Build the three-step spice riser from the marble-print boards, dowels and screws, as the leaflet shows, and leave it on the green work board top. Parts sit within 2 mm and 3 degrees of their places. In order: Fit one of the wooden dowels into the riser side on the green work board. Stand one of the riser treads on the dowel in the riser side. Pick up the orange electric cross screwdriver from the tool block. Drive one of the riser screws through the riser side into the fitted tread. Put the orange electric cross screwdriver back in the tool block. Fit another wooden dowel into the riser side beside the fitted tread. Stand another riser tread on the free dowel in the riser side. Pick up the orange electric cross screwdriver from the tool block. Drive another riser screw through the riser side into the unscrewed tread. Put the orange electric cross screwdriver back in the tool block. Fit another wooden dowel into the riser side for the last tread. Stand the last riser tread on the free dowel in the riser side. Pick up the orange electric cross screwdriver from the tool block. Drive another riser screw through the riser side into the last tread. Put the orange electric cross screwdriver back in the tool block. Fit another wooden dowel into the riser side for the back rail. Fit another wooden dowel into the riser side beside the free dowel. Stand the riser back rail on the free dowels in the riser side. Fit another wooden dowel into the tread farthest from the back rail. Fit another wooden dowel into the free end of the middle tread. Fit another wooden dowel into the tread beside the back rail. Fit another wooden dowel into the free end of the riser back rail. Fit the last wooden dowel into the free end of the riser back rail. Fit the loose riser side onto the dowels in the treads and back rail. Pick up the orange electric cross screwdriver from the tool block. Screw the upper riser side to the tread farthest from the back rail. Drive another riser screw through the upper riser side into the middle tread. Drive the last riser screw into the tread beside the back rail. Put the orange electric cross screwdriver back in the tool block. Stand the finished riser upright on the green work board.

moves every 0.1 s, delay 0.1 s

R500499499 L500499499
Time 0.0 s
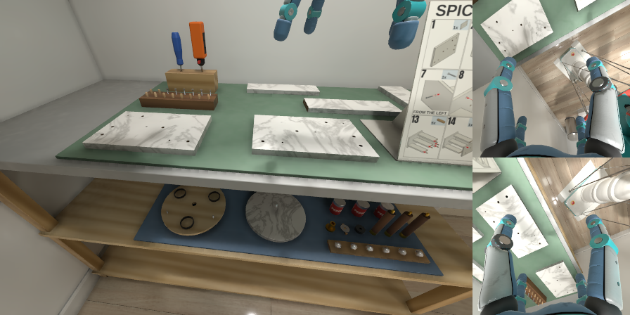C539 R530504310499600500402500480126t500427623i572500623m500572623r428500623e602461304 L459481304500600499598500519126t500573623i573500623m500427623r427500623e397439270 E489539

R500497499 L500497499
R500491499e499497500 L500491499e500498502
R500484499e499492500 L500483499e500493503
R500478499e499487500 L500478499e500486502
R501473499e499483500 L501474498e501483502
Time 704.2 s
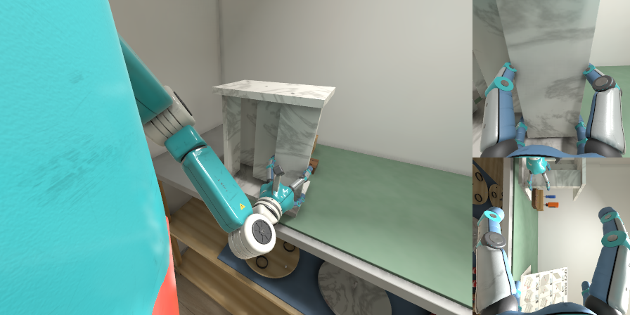C530 R569557246509500600570429494126t500414615i586500615m500586615r414500615e527549131 L536574348554500584561430462113t500563624i566500624m500437623r436500624e465528339 E559530

L500506499494500496500i438501492m494575474r573501480
L500506499494500496500i438501492m494575474r572501480
Li438501492m494575473r572501480
Li439501492m494575473r572501480
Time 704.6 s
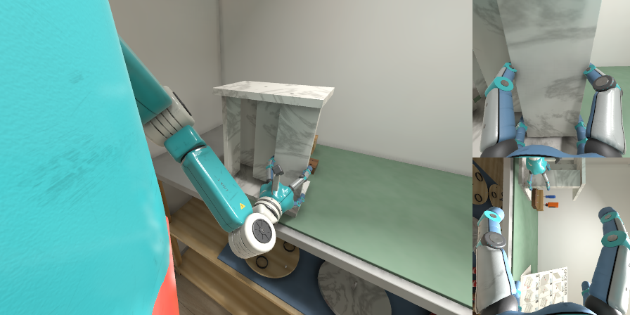C530 R569557246509500600570429494126t500414615i586500615m500586615r414500615e527549131 L536574349554501584560429463113t500563624i565500624m500437623r436500624e464528340 E559530

Li439501492m494575473r572501480
Li439501492m494575473r572501480
L500504498497500498500i439501493m494575473r572501480
L500502498499500500500i439501493m494575473r572501480
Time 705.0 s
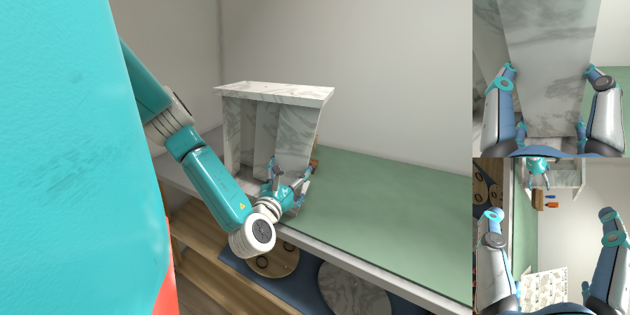C530 R569557246509500600570429494126t500414615i586500615m500586615r414500615e527549131 L536574349554501584560429463113t500563624i565500624m500437623r436500624e464528339 E559530

L500500499501500501500t499449493i439501493m494575473r573501480
L500498499503500502500t499449493i439501493m494575474r573501481
L500495499503500503500i439501493m494575474r573501481
L500490499503500503500t499450493i439501493m494575474r573501481
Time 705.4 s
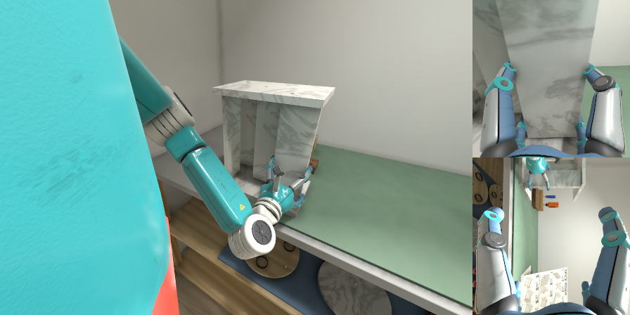C530 R569557246509500600570429494126t500414615i586500615m500586615r414500615e527549131 L536574348554500584561431461112t500563624i566500624m500437623r435500624e465528339 E559530

L500483499505500504500t499450493i439501493m494575474r573501481
L500475499506500504500t499450493i439501494m494575474r573501481
L500471500508499505500i426500484m500571477
L500474499509499505500
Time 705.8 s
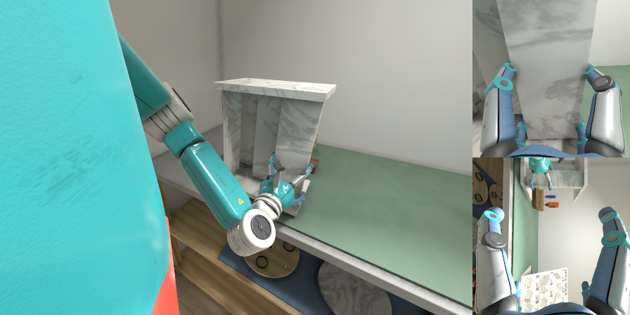C530 R569557246509500600571429494126t500414615i586500615m500586615r414500615e527548130 L536570347554501584561431462111t500562624i566500624m500438623r435500624e463526341 E559530

L500481499508500505500
L500488500
hold
hold
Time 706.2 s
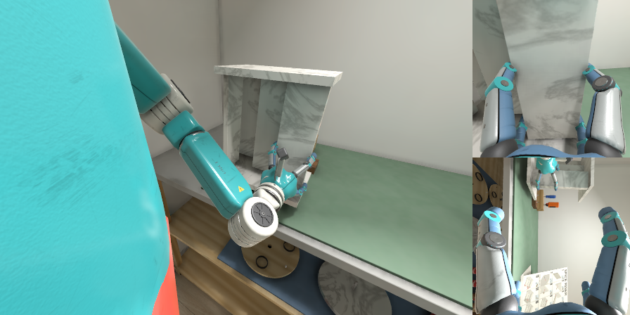C530 R569557246509500600571429494126t500414615i586500615m500586615r414500615e527548130 L536564348554501584563433460112t500562624i566500624m500438623r435500624e463523343 E559530

hold
L500491498
L502485498506501502500
L506474499504504499500
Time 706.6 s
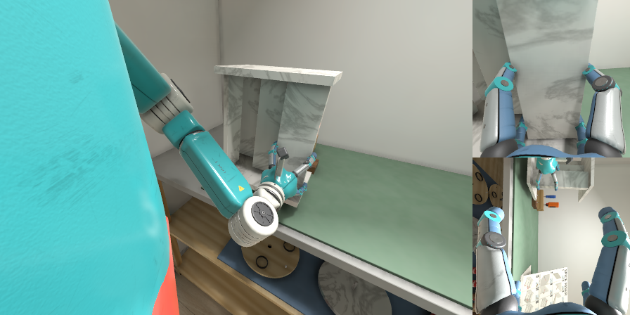C530 R569557246509500600571429494126t500414615i586500615m500586615r414500615e527548130 L536563348554501584563433461111t500562624i566500624m500438623r435500624e463523343 E559530

L510465500501506497500e500480514
L514459500499508495500e500475516
L517456500497509493500e498475515
L519452500495510492500e497473515
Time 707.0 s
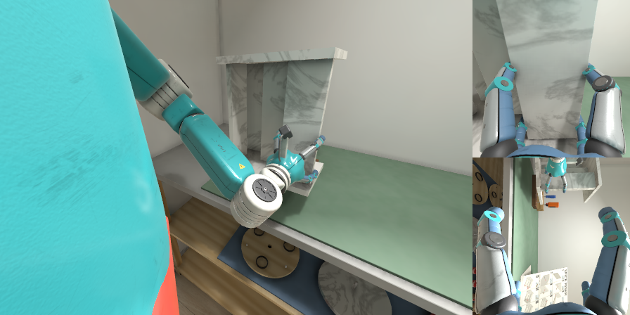C530 R569557246509500600570429494126t500414615i586500615m500586615r414500615e527548130 L540552348560502580554425462111t500562624i566500624m500438623r435500624e462516348 E559530

L520451500495511491500e497471515
L521450500495511491500e498470514
L521450501495512491500e497470512
L521450502495512492500e496468511
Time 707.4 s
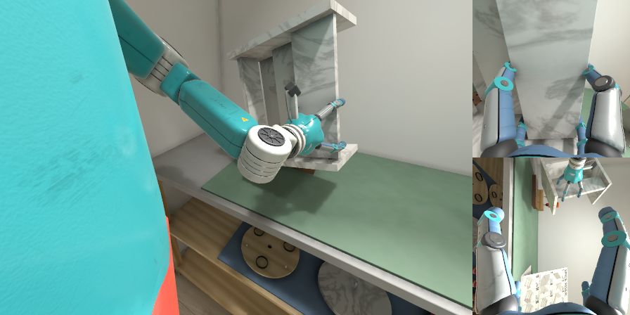C530 R569557246509500600571429494126t500414615i586500615m500586615r414500615e527548130 L549534348572504569533410471111t500562624i566500624m500438623r435500624e460504354 E559530

L521451503495511492500e496470509
L520452504495511492500e496472507
L518456504495510492500e495475506
L517458505493510493500e496476504
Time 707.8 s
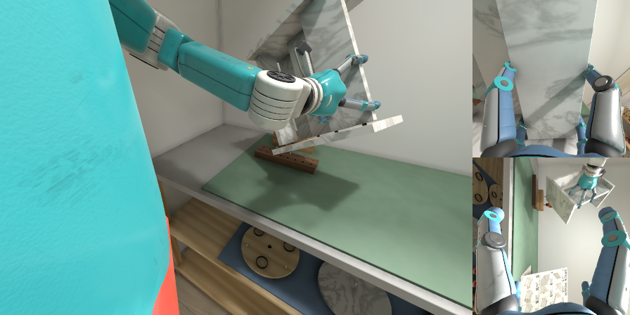C530 R569558246509500600571429494126t500414615i586500615m500586615r414500615e526549130 L559516349583505555515402487111t500562624i566500624m500438623r435500624e457492358 E559530

L516460505492510494500e496477503
L514465505491509494500e494480503
L513469505489508495500e495484502
L512475505489508496500e497488501
